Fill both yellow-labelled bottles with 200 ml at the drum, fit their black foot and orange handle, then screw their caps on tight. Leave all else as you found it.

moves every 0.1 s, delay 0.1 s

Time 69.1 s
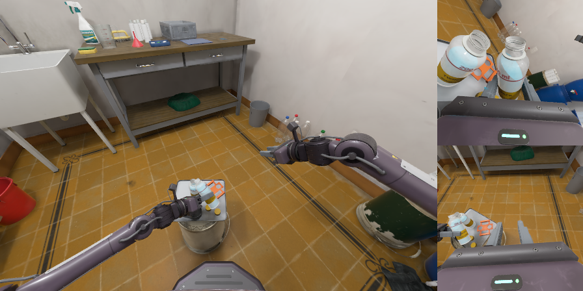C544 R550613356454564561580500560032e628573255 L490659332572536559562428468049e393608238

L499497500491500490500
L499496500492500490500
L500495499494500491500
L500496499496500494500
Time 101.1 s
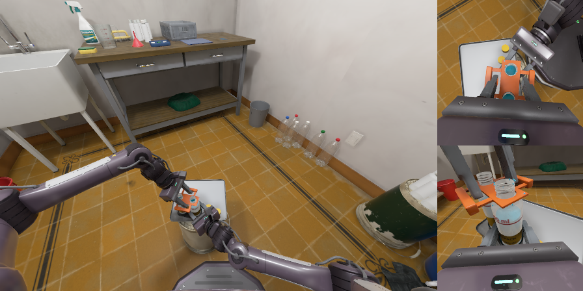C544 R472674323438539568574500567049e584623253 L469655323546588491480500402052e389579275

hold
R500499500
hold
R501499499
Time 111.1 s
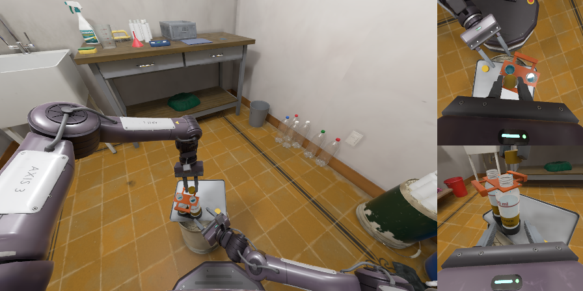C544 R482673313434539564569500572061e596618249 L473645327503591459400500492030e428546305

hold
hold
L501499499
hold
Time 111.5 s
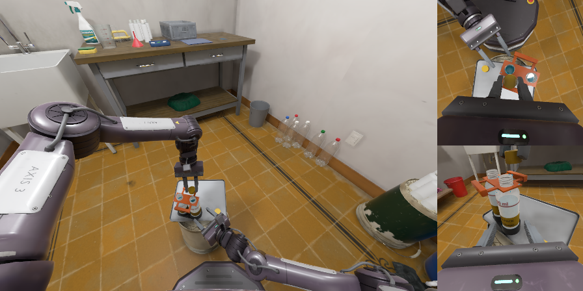C544 R482673313434539564569500572061e596618249 L473645327503591459400500493030e428546305

hold
hold
R493502506
R487504513
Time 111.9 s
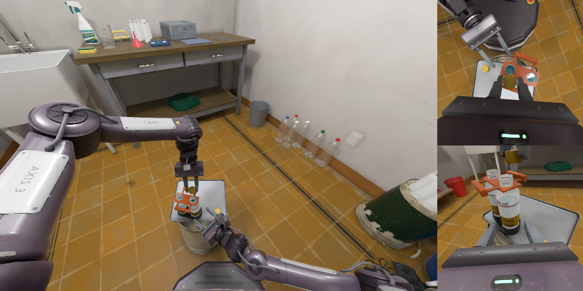C544 R481673314434539564569500572061e596618249 L473645327503591459400500493030e428546305

R482503517
R481502518
R485501514500499500500
R491500509
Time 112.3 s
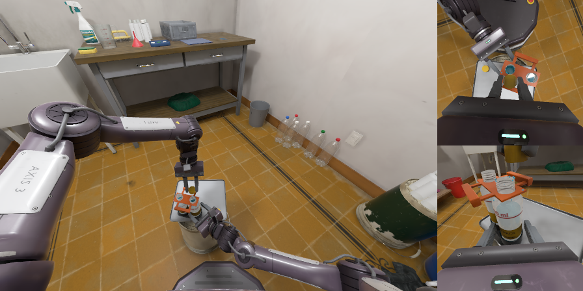C544 R474674321434539564569500572061e588621253 L473645327503591459400500493030e428546305

R496500504500500500500
hold
R500499499
R500499499500500500486
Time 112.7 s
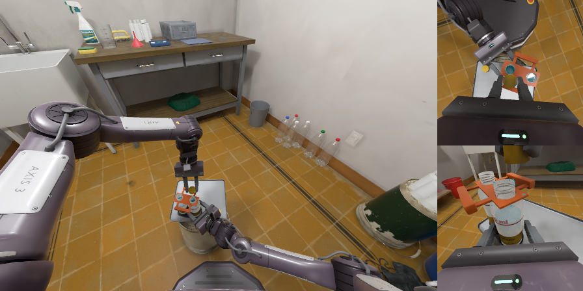C544 R472675323433539564569500572061e586622255 L473645327503591459400500493030e428546305

hold
hold
hold
hold
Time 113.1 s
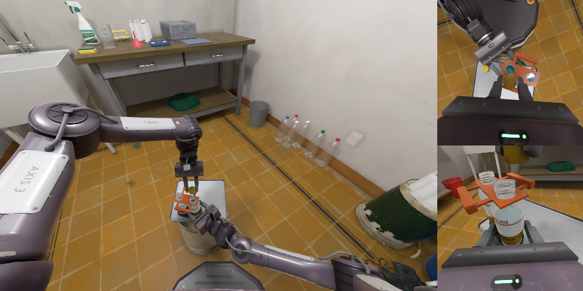C544 R472675323433539563569500572056e586622255 L473645327503591459400500493030e428546305

hold
hold
hold
R500499499500500500496
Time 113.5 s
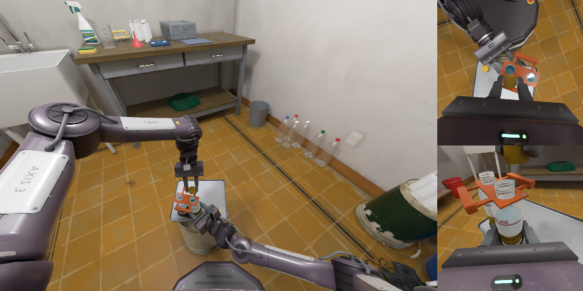C544 R472675323433539563569500572049e586622255 L473645327503591459400500493030e428546305

hold
hold
L500501494506500501500
L501502488513500502500
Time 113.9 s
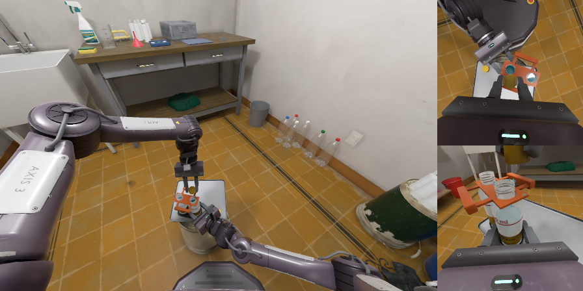C544 R472675323433539563569500572049e586622255 L473645327503592460400500493030e428546305

L502501486516500501500
L502500486516500500500
L501500487515500501500
R500499500 L501501488514500501500e489496494
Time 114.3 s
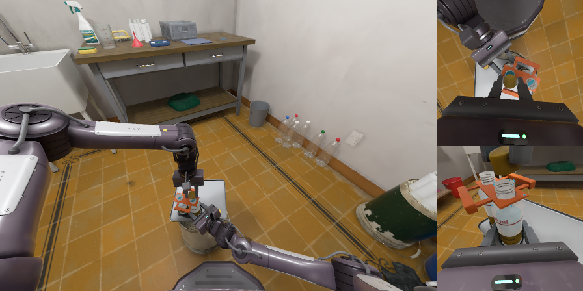C544 R472675323433539563569500572049e586622255 L474646321501599483400500493030e417544301

L502504492508500500500e494497497
L501506497
L500506500500500500500
L500504500
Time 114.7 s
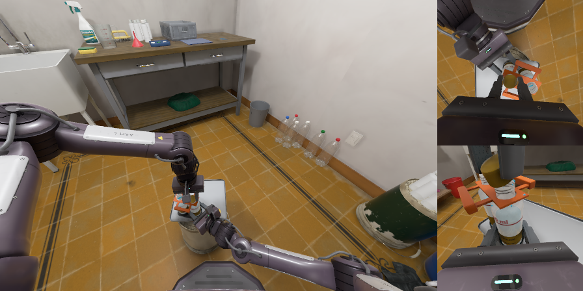C544 R472674323433539563569500572049e586622255 L474648319501600493400500493030e414544299

L500502501499500500500
L500500503498500500500
L499500504493500500500
L499500504488500500500
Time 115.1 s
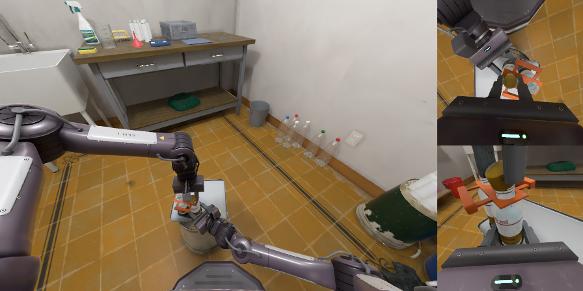C544 R472674323433539563569500572049e586622255 L474649320501599490400500493030e414544300

L500501502486500499500
L501501501485500499500
L500502500486500499500
L500502499488500499500
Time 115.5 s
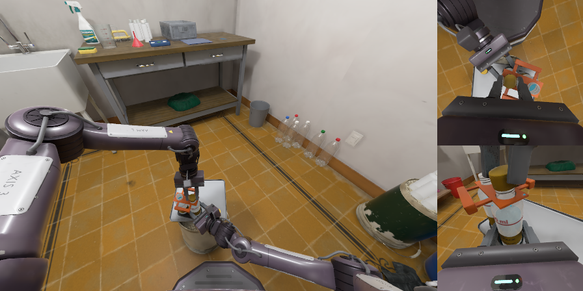C544 R472674323434540563569500572049e586622255 L474650321502594467400500493030e420547302

L500504498
L500505498498500500500
hold
hold
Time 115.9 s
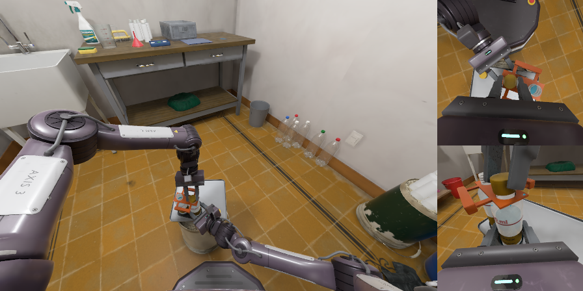C544 R472674323433539563569500572049e586622255 L474651321503591459400500493030e425550304

L500501499501507500500
L500501499501515500500
L500501500500523500500e527491505
L499501500500528500500
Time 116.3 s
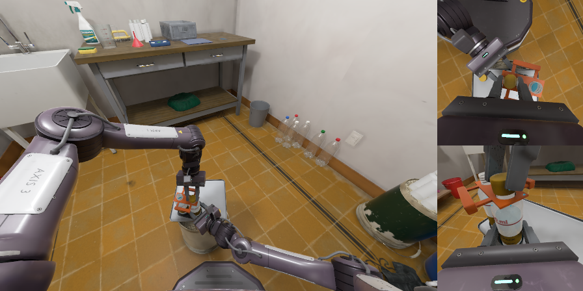C544 R472674323433539564569500572049e586622255 L474651321497591459400500508030e428549305

L500501499501530500500
L499501499501531500500
L499501500500532500500
L499501500500531500500
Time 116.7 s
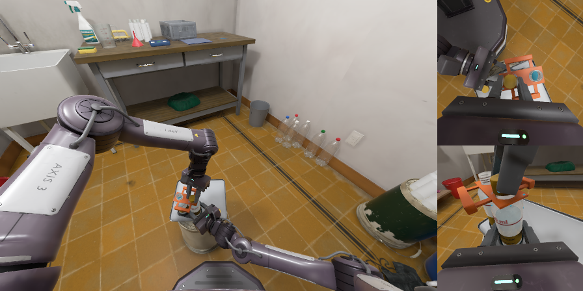C544 R472674323433539564569500572049e586622255 L473651321479591465414500551030e440544306

L500501500501531500500e521490499
L500501500500531499500
L500501500500526499500
L500501500500519500512
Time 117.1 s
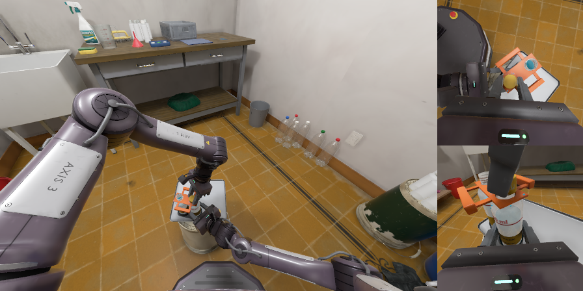C544 R472675323433539564569501572049e585622255 L473652321465591477445500584030e448540306

L500501500500510500500
hold
hold
hold
